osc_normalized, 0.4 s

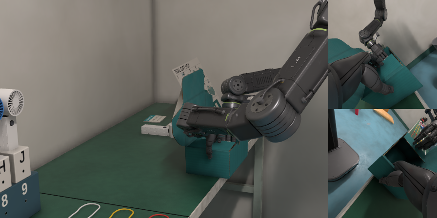R 407 -117 823, 1 -19 -98, -9 98 -19, 1, tips 13 48 102, 17 62 104, 3 61 103, -11 61 101, -23 63 92. L 414 92 884, -1 -37 -93, 2 93 -37, 63, tips 12 -2 104, 18 -77 105, 3 -78 105, -10 -77 102, -23 -78 91. Base. Camera -2 1522 1369, 36 -90 -24, -93 -37 -1

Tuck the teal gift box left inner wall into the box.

[0.000, 0.000, 0.000, 0.000, 0.000, 0.000, 1.00, 0.000, 0.000, 0.000, 0.000, 0.000, 0.000, 0.000, 0.000, 0.000, 0.000, 0.013, 0.009, 0.000, 0.000, 0.000, 0.013, -0.018, -0.034, 0.075, 0.005, 0.000, -0.54, 0.000, 0.000, 0.000, 0.000, 0.000, 0.000, 0.000, 0.000, 0.000, 0.000, 0.000, 0.000, 0.000, 0.000, 0.000, 0.000, 0.000, 0.000]
